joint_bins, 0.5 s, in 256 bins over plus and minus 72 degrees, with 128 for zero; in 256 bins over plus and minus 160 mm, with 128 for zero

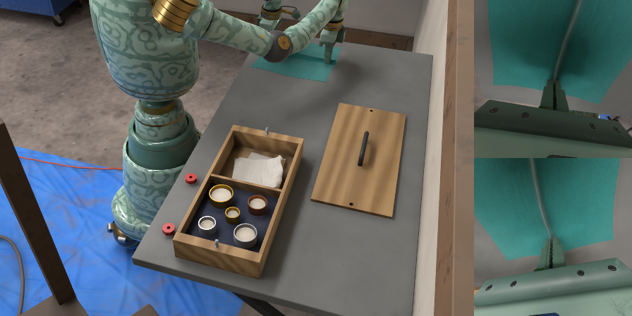R joints 65 4 -46 60 86 -127 -63, 585 -88 19, -1 0 -100, 58 81 0, 2. L joints 92 18 -104 103 107 -91 79, 417 34 19, 0 1 -100, -58 -82 -1, 3. Torso joints 313. Base. Camera -61 -1474 952, 17 71 -68, 97 -24 -1

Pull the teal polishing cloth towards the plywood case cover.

132 127 129 129 135 120 135 12 134 130 130 131 135 125 129 13 128 128 128 128
